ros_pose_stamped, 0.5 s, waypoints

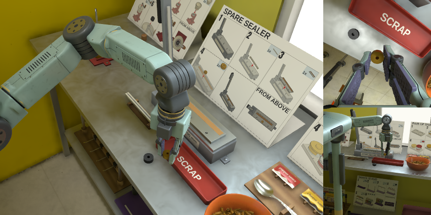R 615 -285 890, 0 0 -100, 55 -83 0, 23. Camera 275 -727 1574, 42 59 -69, 84 -54 5
pose: {position: {x: 0.6151, y: -0.2848, z: 0.8896}, orientation: {x: -0.957, y: -0.290, z: -0.002, w: 0.000}}
gripper: {position: 0.0234}

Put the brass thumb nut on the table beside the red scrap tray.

pose: {position: {x: 0.5942, y: -0.2985, z: 0.8096}, orientation: {x: -0.999, y: -0.051, z: -0.001, w: -0.001}}
gripper: {position: 0.0195}
